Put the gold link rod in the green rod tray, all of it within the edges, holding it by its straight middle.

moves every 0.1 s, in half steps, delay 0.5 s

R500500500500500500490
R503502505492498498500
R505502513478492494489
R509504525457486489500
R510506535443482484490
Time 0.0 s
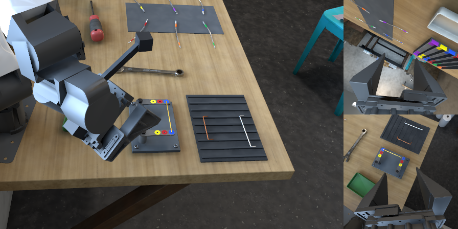C545 R503624372555576534564488424075 L500624534571570491486527595075

R512508542432478481500
R513510543429478480489
R515510544427478479500
R517514543428478478490
R518518540428478478500
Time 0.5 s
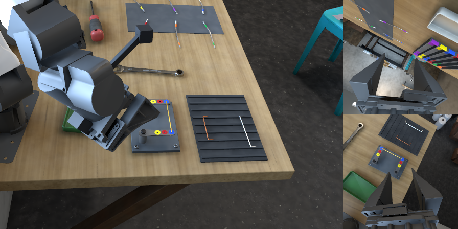C545 R504624374556578528567478429054 L500624533571570491486527595075

R519524538427478479500
R516526528435480481500
R512524518446482484500
R508518510464486488500
R504512503
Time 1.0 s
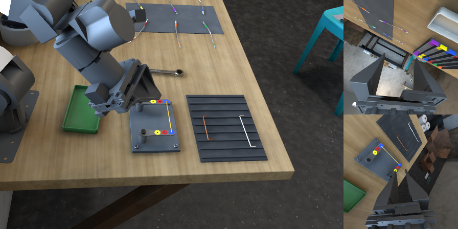C545 R508626384566575495570436468023 L500624534571570491486527595075

R500510500
R498508501496500500500
hold
hold
R499510498
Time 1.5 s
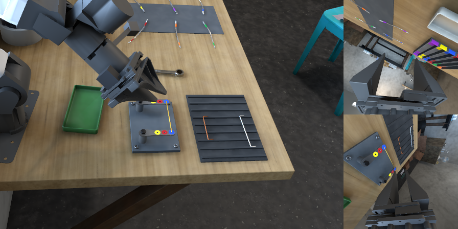C545 R511630389576561477563423505023 L500624534571570491486527595075

R503526501
R507544505499498503500
R512558505
R515562506499496503500
R518554504501496502500
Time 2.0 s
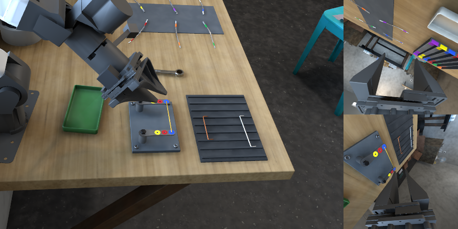C545 R511630389576560476563422507023 L500624533571570491486527595075

R517544502501496502500
R517532497
R511526496
hold
hold
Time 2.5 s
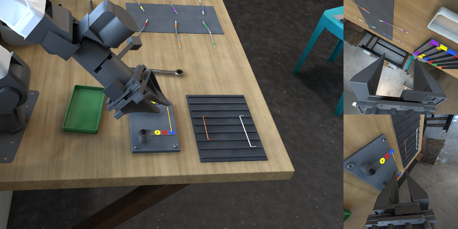C545 R513639389576561477564423507023 L500624534571570491486527595075

hold
hold
R497508499499498503477
hold
hold
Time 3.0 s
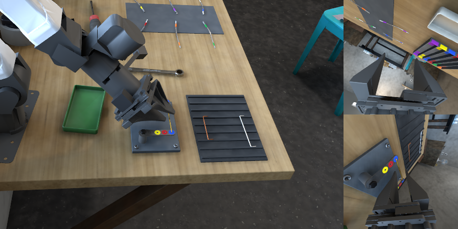C545 R517644389576561478564423507023 L500624533571570491486527595075

hold
R502496499500500500500
R513474502502500495500
R517460502502500492500
R516450500501500490500
R514444501
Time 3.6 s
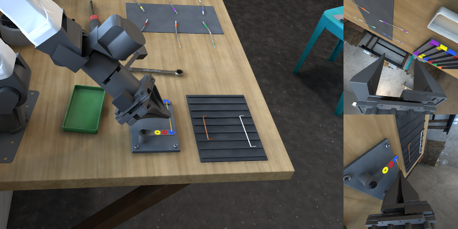C545 R517644389576561478564423508000 L500624534571570491486527595075

R514438501501500493500
R497444502501500502500
R470458503497498515500
R441472505494498526500
R419482511493496536500
R404488512493494541500
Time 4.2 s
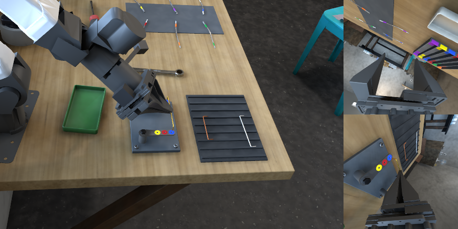C545 R517639389577560478562422507000 L500624534571570491486527595075

R398490513491494542500
R396494514492494539500
R395498517492494539500
R395508517491496542500
R397518516490496544500
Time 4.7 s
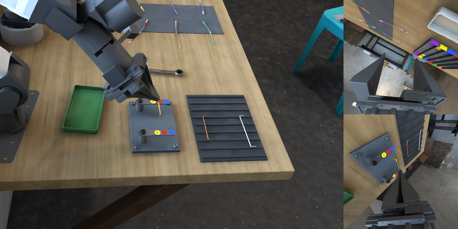C545 R507633391567571478574434511000 L500624533571570491486527595075

R406528511489496543500
R420536501489496538500
R444532499491496530500
R467524498
hold
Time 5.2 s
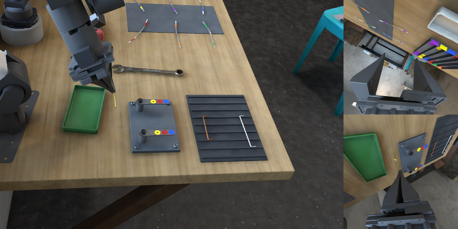C545 R484635395542588476591462518000 L500624534571570491486527595075

hold
hold
R492524502500500504500
R496540505502502503500
R497548504503504501500
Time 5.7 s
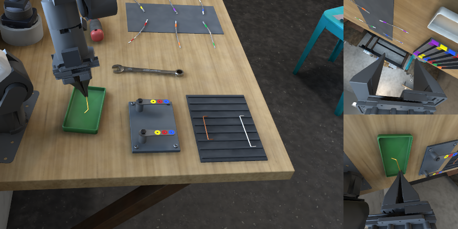C545 R472641395523593472596483523000 L500624534571570491486527595075

R501544502504504500500
R499536503
R498526501
R497518499
hold
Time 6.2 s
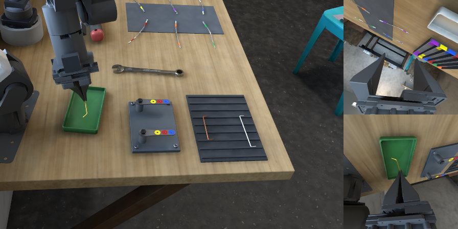C545 R472644395522593472596484522000 L500624533571570491486527595075

hold
hold
R500500500500500500500
hold
hold
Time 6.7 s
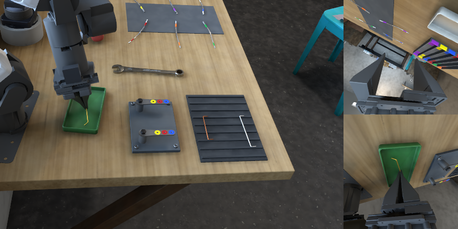C545 R472650396523594473596483521000 L500624533571570491486527595075

hold
R500500500500500500510
R500500500500500500508
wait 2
R500496500
R501486502501502502500
R502468503501502502511
R500442509
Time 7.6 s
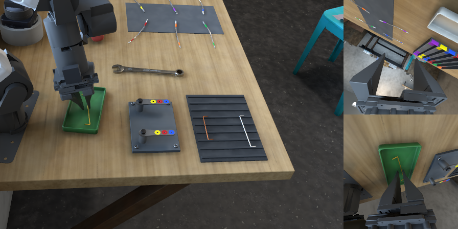C545 R472650396523594473596482521011 L500624534571570491486527595075

R498420513502502499536
R490404515502500499500
R488400516502500499535
R489410513
R491430509
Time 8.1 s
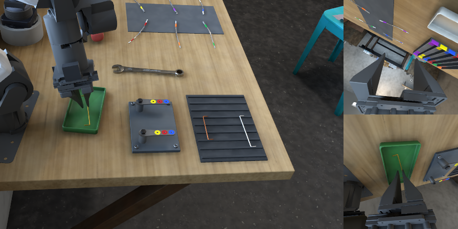C545 R472647396522594473596484521018 L500624533571570491486527595075

R494460506
R497480504
hold
hold
hold
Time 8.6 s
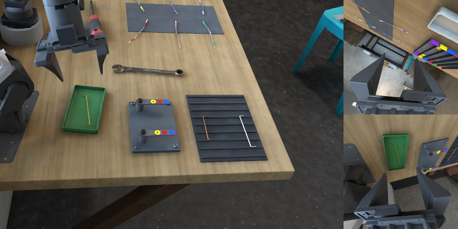C545 R470629398522594473596483521075 L500624533571570491486527595075

hold
hold
hold
hold
hold
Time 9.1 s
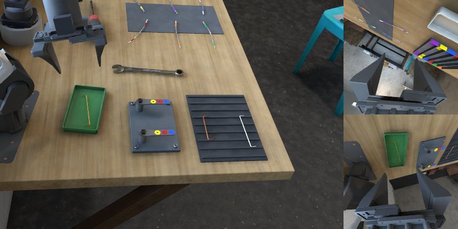C545 R469626399521594473597484520075 L500624534571570491486527595075

hold
hold
hold
hold
hold
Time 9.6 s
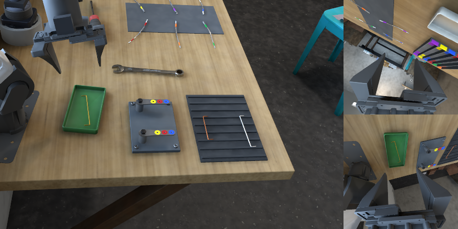C545 R469626399521594473597484520075 L500624534571570491486527595075

done
